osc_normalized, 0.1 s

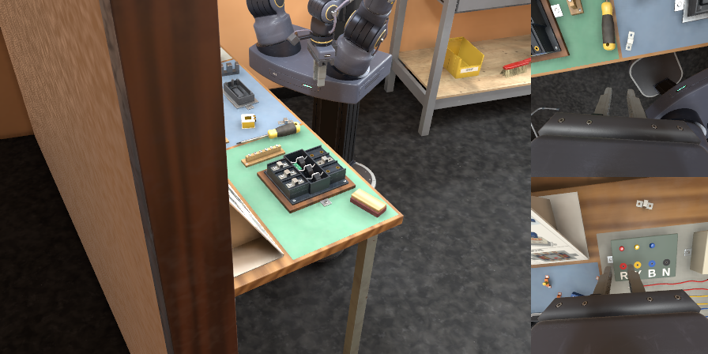R 462 -452 1007, 17 -8 -98, -43 -90 0, 28. L 368 215 1015, 0 0 -100, -64 -77 0, 28. Base. Camera 1697 979 1915, -62 -45 -64, -58 81 0

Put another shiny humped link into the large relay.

[0.080, -0.122, -0.011, -0.005, -0.026, -0.074, 0.49, 0.015, -0.025, -0.004, -0.004, 0.001, -0.103, 0.49, 0.000, 0.000, 0.000]
